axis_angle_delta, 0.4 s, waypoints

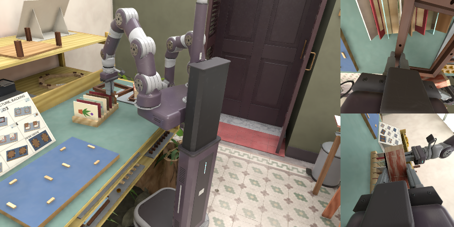R 338 15 179, 18 98 1, 0 -1 100, 49. L 400 180 188, 0 0 -100, 21 -98 0, 15. Base. Camera -789 947 786, 60 -65 -46, -71 -70 6

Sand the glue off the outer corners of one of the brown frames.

right position: 4.4 -2.7 -0.1; rotation: 0.36 -0.23 0.90 0.9; gripper: 4.2
left position: 0.0 -0.3 -0.1; rotation: -0.24 0.31 -0.92 1.5; gripper: 0.0
base: 0.0 0.0 0.0
